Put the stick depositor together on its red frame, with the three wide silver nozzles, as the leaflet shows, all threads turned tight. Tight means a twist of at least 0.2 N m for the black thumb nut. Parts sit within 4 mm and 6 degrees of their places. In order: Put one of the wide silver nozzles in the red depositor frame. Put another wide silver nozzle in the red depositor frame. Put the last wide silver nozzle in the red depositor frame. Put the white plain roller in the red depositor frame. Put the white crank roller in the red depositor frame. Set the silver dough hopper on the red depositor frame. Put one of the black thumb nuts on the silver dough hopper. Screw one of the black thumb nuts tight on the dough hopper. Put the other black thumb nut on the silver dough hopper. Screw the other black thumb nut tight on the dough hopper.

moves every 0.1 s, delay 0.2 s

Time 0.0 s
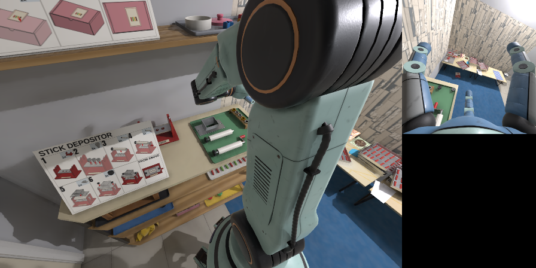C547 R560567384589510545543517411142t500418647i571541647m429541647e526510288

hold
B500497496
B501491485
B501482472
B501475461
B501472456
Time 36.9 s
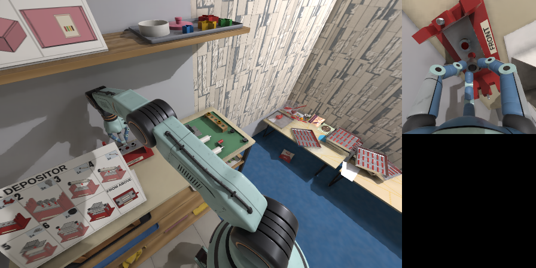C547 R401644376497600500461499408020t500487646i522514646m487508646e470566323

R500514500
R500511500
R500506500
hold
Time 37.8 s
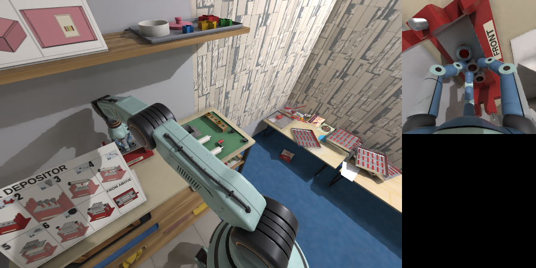C547 R401653376497600500461499408020t500487646i522514646m487508646e469569323

Rt500495500i504502500m496502500
Rt500481500i512506500m486508500
Rt500484500m488507500
Ri506502500
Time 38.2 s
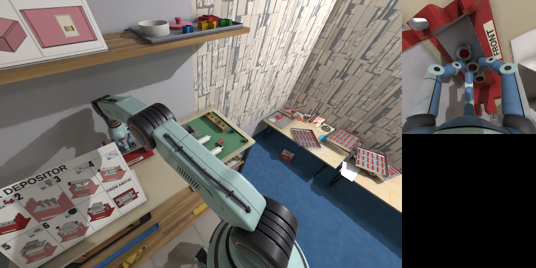C547 R401653376497600500461499408025t500484646i524515647m485509646e469569323

Ri498498500
Ri494496500
hold
hold
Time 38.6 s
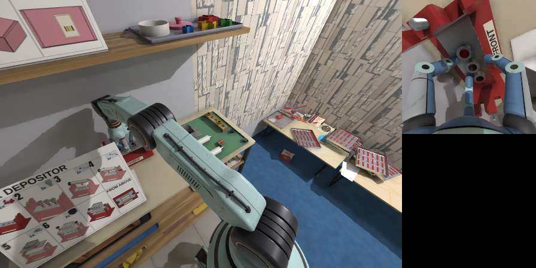C547 R401653376497600500461499408051t500468646i533519647m473516646e469569323

hold
R500489500t500496500i503502500m496502500
R500476500t500484500i514508500m486508500
R500465500t500475500i522513500m478513500
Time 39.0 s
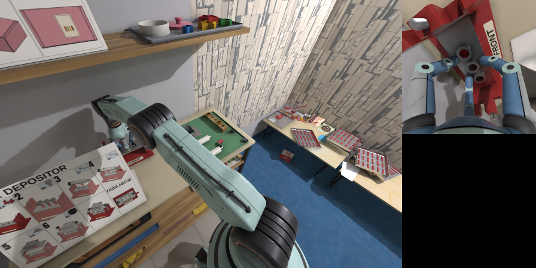C547 R401653376497600500461499408047t500468646i528516647m473516646e469569323

R501461499500501501500t500479500m481511500
R508463494503505504500
R517471489507511508500
R525478484508516511500
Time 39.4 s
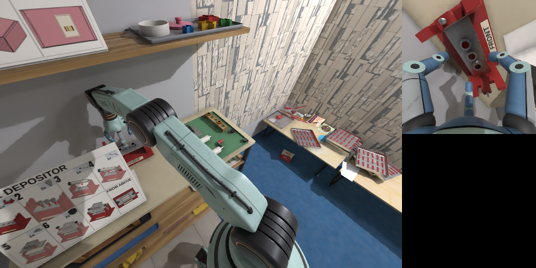C547 R401639376496600501460499408089t500446647i545526647m455526647e471564322

R529485482507520512500
R530488484504523510500
R529490486501524508500
R529491487499525506500
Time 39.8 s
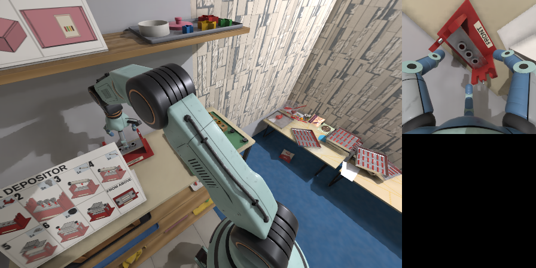C547 R410629371482597514440500420099t500442646i550529647m450529646e485536311

R529491487497526504500
R529492486497526503500
R530493485497526503500
R529493485498524503500
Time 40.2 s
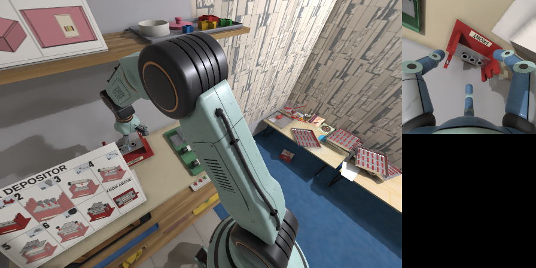C547 R423624365478595521415492448099t500442646i550529647m450529646e497524303

R526494485498522502500
R511496486498515501500
R495499487499507500500
R488500489500503500500
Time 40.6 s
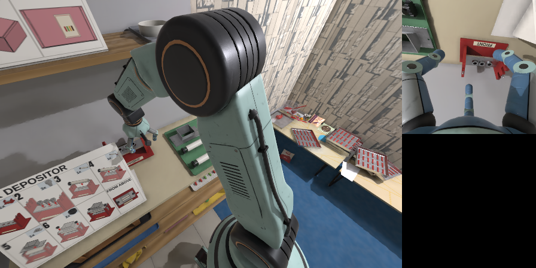C547 R435621358481595525403485482099t500442646i550529647m450529646e506517296

R488500492
R489500493
R490500493
R490500493
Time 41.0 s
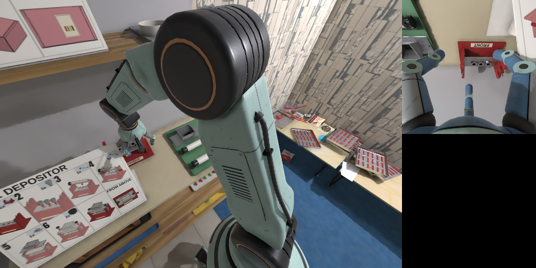C547 R432620353482595526402484490099t500442646i550529647m450529646e505517294

R490500493
R490500493i501501500
R491500494
R494500496
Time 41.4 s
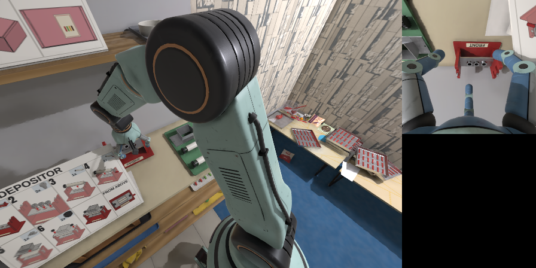C547 R428620350482595526402484489099t500442646i549529647m450529646e503518294

R497500498
Ri501501499
hold
R501500501t500504500i498499499m503498500
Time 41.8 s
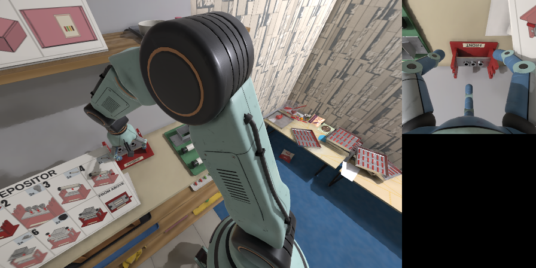C547 R425621348482595526402484489099t500442647i550529647m450529646e502518293

R508500505t500512500i489494500m511494500
R517500512
R530503520499504501500t500509500i489494500m511494500
R542507526497509503500t500509500i495497500m505497500
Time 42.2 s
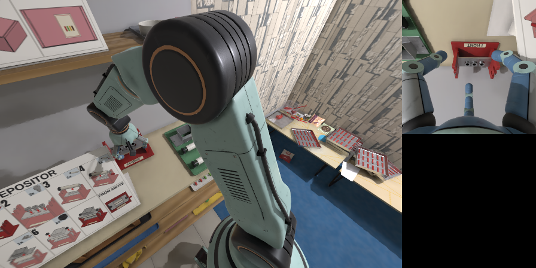C547 R428620350482595526402484489086t500449647i545526646m456526647e502518294

R549512529496515505500t500503500i496497500m505497500
R553517529495521506500i498499500m502499500
R553521529495524505500t500503500i496498500m504497500
R553523528496524504500t500509498i490494498m510494498
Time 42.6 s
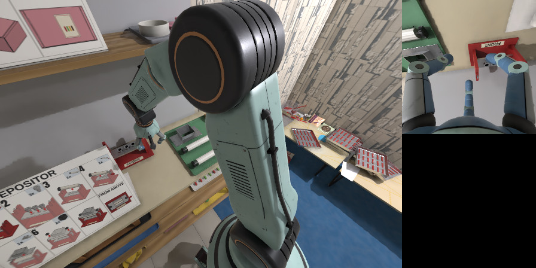C547 R443624360481595524402480503069t500458647i537522646m463522647e509516296

R552525527497524504500t500501500i499499500m501499500
R553527528497524504500t500500501i500500501m499500500
R551528528497523505500t500498501i503502501
R550530528496523506500
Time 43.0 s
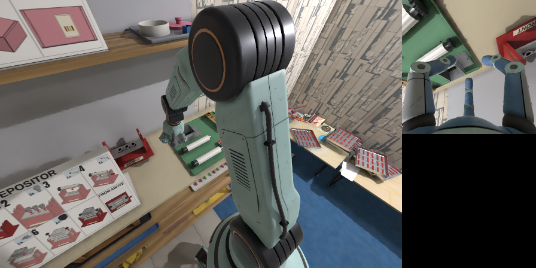C547 R470635374482595525414473543057t500462646i532518646m469518646e514517302

R547528526496522506500
R544526524497520505500
R531523517498514503500
R516519508499507502500
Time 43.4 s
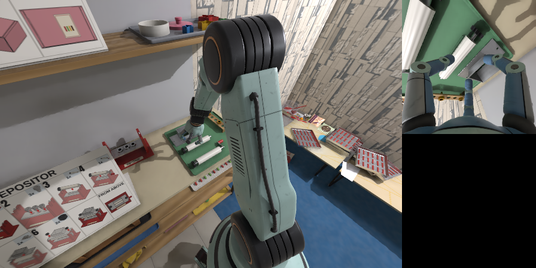C547 R492648386482595524436469570062t500461647i534520647m466519646e517521314

R506512503
hold
hold
hold
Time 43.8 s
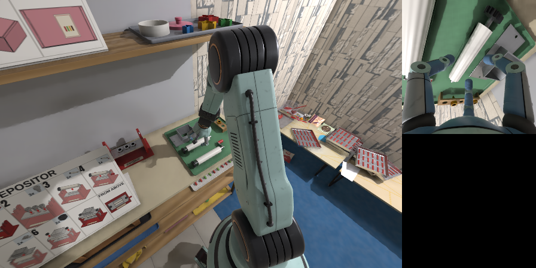C547 R499655390481595525444469577062t500461647i534520647m466519646e520526322

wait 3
R499500500
hold
hold
R497507502500501500500
R495513504
R494518505500501500500
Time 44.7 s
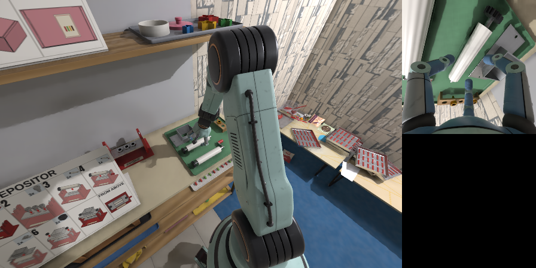C547 R498655390482595525444469576062t500461647i534520647m466519646e519526322

R495518506
R497515505
R498511503
R499506501
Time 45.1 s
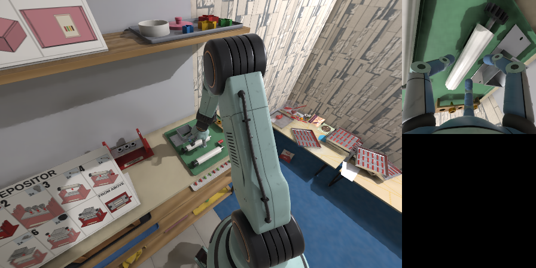C547 R496662392482595525445469577062t500461647i534520647m466519646e517531327

hold
R500500500
hold
Rt500506500i495497500m505498500
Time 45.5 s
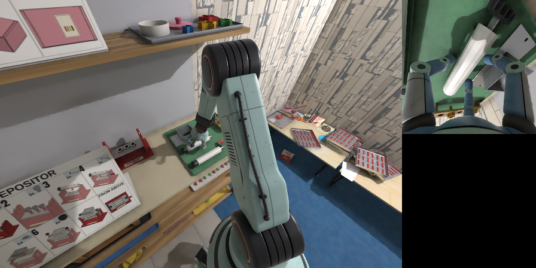C547 R496665393482595525445469577061t500461647i534520647m466519646e516533329

Rt500512500i490494500m510495500
Rt500512500i490494500m510495500
Rt500512500i490494500m510494500
Rt500502499i496497500m501499500
Rt500508497i493494497m506495497
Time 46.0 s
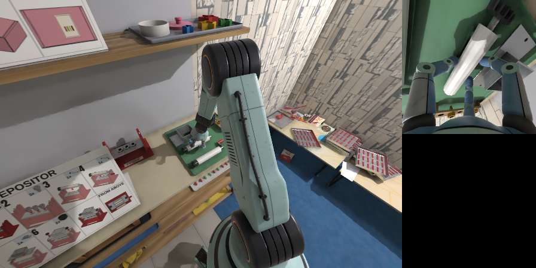C547 R496665393482595525445469577046t500468647i527516647m473516646e516533329

Rt500514494i487490493m513490493
Rt500519492i482487490m518487491
Ri486488492m514488493
Rt500520493i490487494
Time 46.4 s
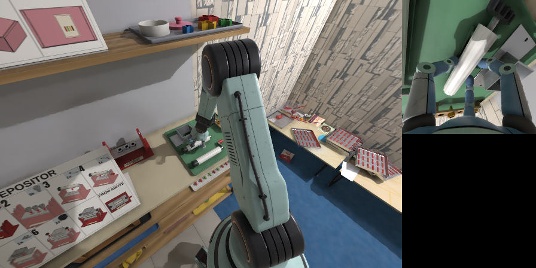C547 R496665393482595525445469577037t500469647i520514645m480514645e516533329

R499498501i490489494m511489494
R499490500
R495480499
R481472496501501499500
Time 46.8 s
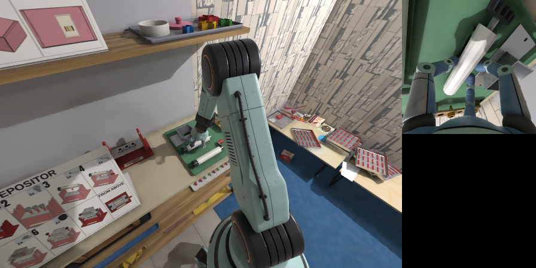C547 R495664393482595525445469577029t500469647i513513643m487513643e516533329

R465470493i494489495m505489495
R454471491501501499500
R448473491501501499500
R445474491501500500500
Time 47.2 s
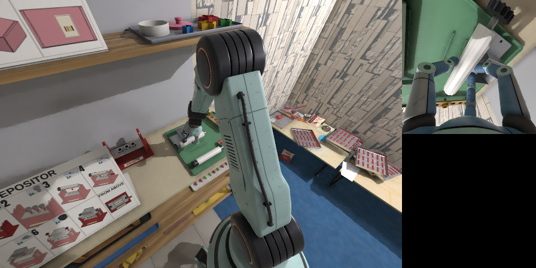C547 R484652391483595526445468577027t500470647i511513642m489514642e514527322

R445475491501500501500
R444476491500501503500
R444476491499500504500
R445477491499500504500
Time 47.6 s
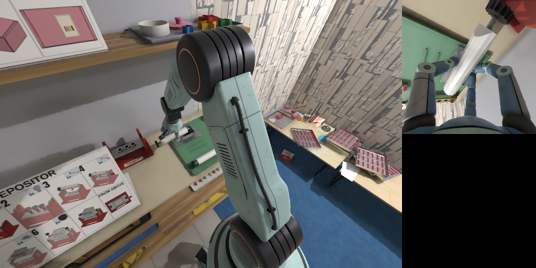C547 R460641386482594528446467577027t500470647i511513642m489513642e507525314

R444477491499500504500i495488495m504488495
R443478491499500504500
R442480491499500504500
R441488493500500502500
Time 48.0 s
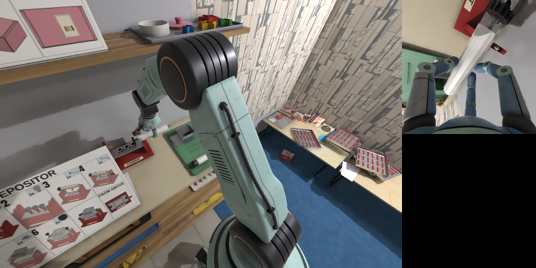C547 R435631382477594527448465578027t500470647i511513642m489513642e500526311

R441498496501500499500
R443506498502501497500
R450510499502501496500
R467513499i494490495m506490495
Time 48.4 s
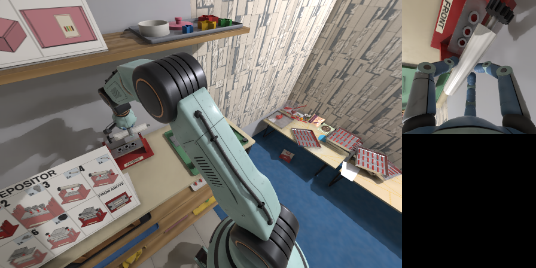C547 R409627380477594527448465578027t500470647i511513642m489513642e488534311

R484513499501500499500
R496508500
hold
hold
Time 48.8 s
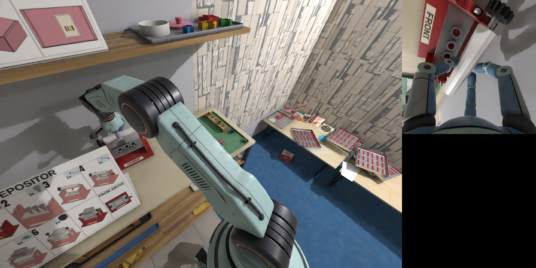C547 R397633379482594528448466578027t500470647i511514642m489514642e477546313

hold
R500505498500499501500
R500510497499499502500
R500511498
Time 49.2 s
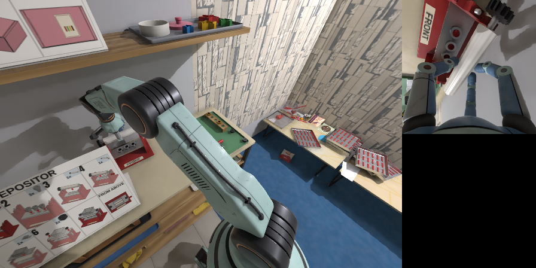C547 R397633379481594529448466578027t500470647i511514642m489514642e477547313

R500510500
R500510500
R500511500
R500511500
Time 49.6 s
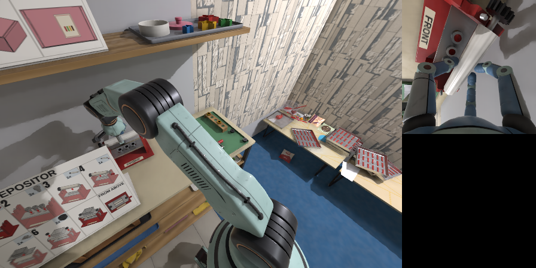C547 R397638378479594528447466578027t500470647i511514642m489514642e476547314

R500509500
R500505500
R500502500
Ri496489496m504490496
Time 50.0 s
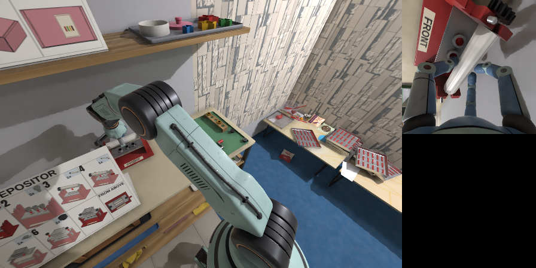C547 R397643378479594528447466578027t500470647i510514642m490514642e475549315

hold
R500500501t500515495i495494497m504494497
Rt500505498i499497499m501497499
Rt500499500i501501500m499501500
Rt500497500i503502500m497501500
Rt500495500i505503501m495503501
R500501500t500493499i515505503m485505503
Ri516503504m484504504
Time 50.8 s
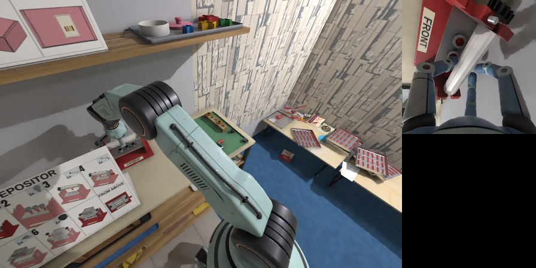C547 R397643379479594528447466578029t500467647i511514642m489514641e475549315

Rt500499500i514502504m486502504
Rt500502500i508500502m491500502
Ri505500501m495500501
hold
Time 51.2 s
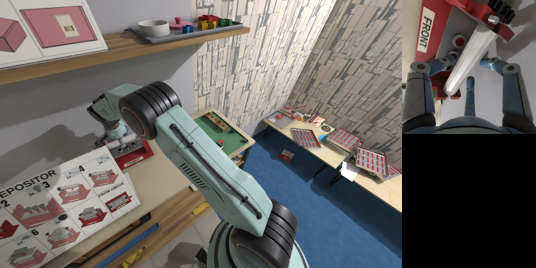C547 R397643379479594528447466578052t500461646i526518646m474518645e475549315

Rt500501500
hold
R500498499t500497500i503502500m497501500
R502489497t500497500
R507480494
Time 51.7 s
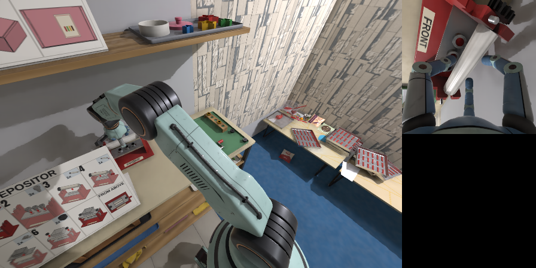C547 R397643378479594528447466578055t500464647i531518647m470518646e475549315

R520475491
R534476490499499500500
R549485493498499501500
R560498496498499502500
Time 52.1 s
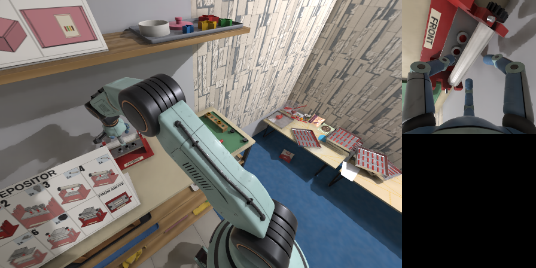C547 R399637377479594528447465578061t500461647i533520647m467519646e479542312

R564505497
R564506498498499500500
R563508499498500498500
R563509501499500497500
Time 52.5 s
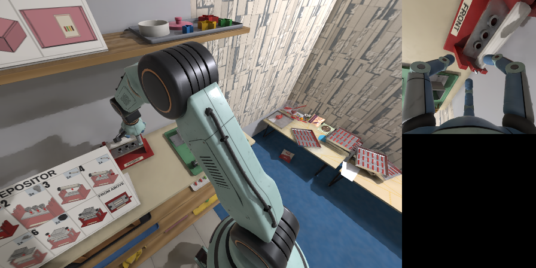C547 R425633374476594526447465577061t500461647i533520647m467519646e495528308

R562511501500500497500
R562512501500500496500
R561513499499500496500
R561514498
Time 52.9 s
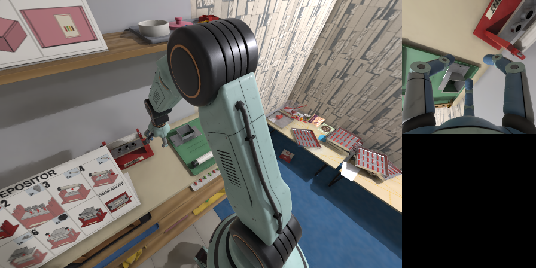C547 R453637374478594525446467577061t500461647i533520647m467519646e507521306

R561514498499499498500
R561514497498499498500
R561515496
R559515497499499499500
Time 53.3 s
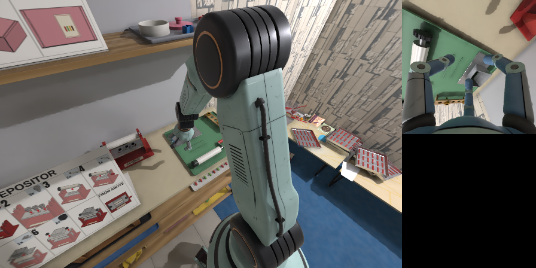C547 R480643374482595524444470577061t500461647i533520647m467519646e516518306

R557515497499499499500
R551514497
R534515498499500499500
R516515499
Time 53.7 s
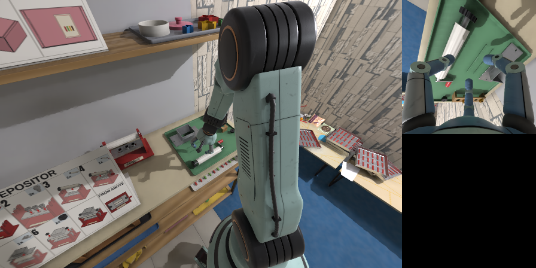C547 R504649372483596522443472577061t500461647i533520647m467519646e524518309

R505510500
hold
hold
R500500500
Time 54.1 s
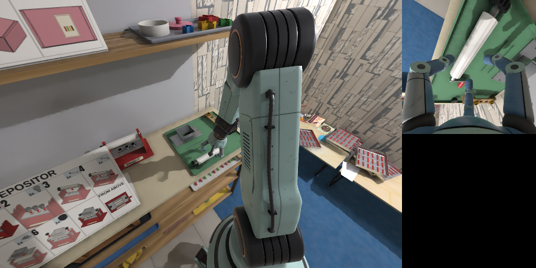C547 R517655371483596521443473578061t500461647i533520647m467519646e527520314

R500501500
R499507502500500499500
R497513503
R496516504
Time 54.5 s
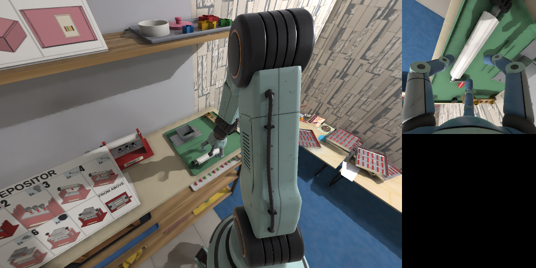C547 R517655372484596521443474578061t500461647i533520647m467519646e527520314

R496517504
R497514504
R498510503
R499505501501501500500
